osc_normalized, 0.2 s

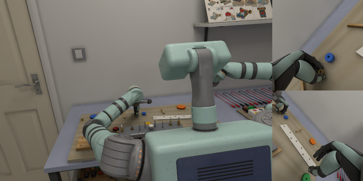R 498 -195 990, 0 0 -100, 100 -1 0, 24, tips 13 21 104, 20 58 105, 6 58 105. L 675 120 851, 0 1 -100, -100 1 0, 9, tips 13 -27 105, 20 -49 106, 6 -50 106. Base. Camera -299 228 1382, 93 -11 -36, -14 -99 -6

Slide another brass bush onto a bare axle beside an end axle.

[0.000, 0.000, 0.000, 0.000, 0.000, 0.000, 0.40, 0.000, 0.000, 0.000, 0.000, 0.000, 0.000, 0.000, 0.000, 0.000, 0.000, 0.000, 0.000, 0.000, 0.000, 0.000, 1.00, 0.001, -0.020, -0.010, 0.001, -0.013, 0.001, 0.001, 0.002, -0.007, 0.000, 0.000, 0.000]
